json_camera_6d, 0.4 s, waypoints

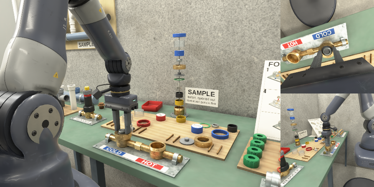R -61 121 695, 4 97 22, -81 -10 58, 37. Base. Camera 340, -4 -97 -23
{"arm": {"position": [-0.061, 0.121, 0.695], "rotation": [-0.588, 0.200, -0.783, -0.808, -0.098, 0.582], "gripper": 0.037}, "base": [0.000, 0.000, 0.000]}

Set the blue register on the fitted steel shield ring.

{"arm": {"position": [-0.051, 0.113, 0.696], "rotation": [-0.581, 0.201, -0.788, -0.813, -0.096, 0.575], "gripper": 0.058}, "base": [0.000, 0.000, 0.000]}
